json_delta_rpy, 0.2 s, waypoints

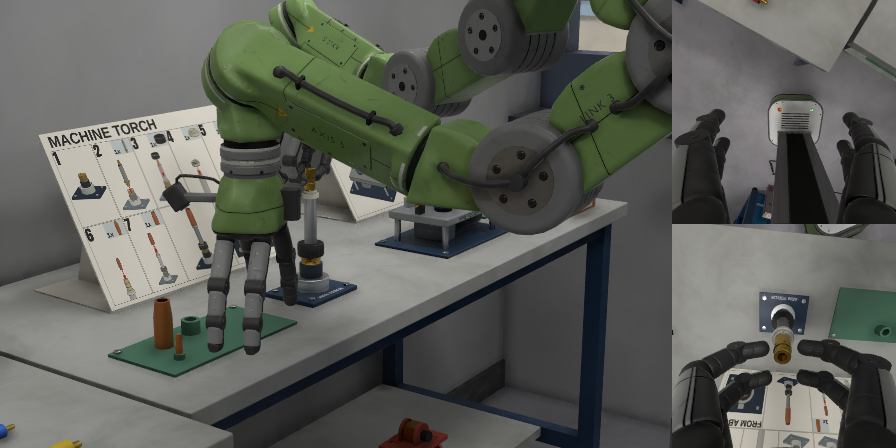R 488 -547 982, 0 0 -100, 32 95 0, 27, tips 18 -21 130, 18 21 130, -18 21 131, -18 -21 131. L 376 100 987, 0 0 -100, 0 -100 0, 126, tips 18 74 147, 18 -74 147, -18 -74 147, -18 74 147. Base. Camera 64 1147 1363, 20 -95 -25, -98 -21 -1

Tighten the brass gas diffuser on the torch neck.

{"right": {"position": {"x": 0.5, "y": 9.2, "z": 0.5}, "rotation": {"roll": 0.1, "pitch": 0.0, "yaw": 28.4}, "thumb": {"thumb_x": 0.0, "thumb_y": -0.4, "thumb_z": 0.1}, "index": {"index_x": 0.0, "index_y": 0.3, "index_z": 0.2}, "middle": {"middle_x": 0.0, "middle_y": 0.1, "middle_z": -0.1}, "ring": {"ring_x": 0.0, "ring_y": 0.2, "ring_z": 0.2}}, "left": {"position": {"x": -0.1, "y": 0.1, "z": 0.0}, "rotation": {"roll": -0.1, "pitch": 0.0, "yaw": 0.0}}}
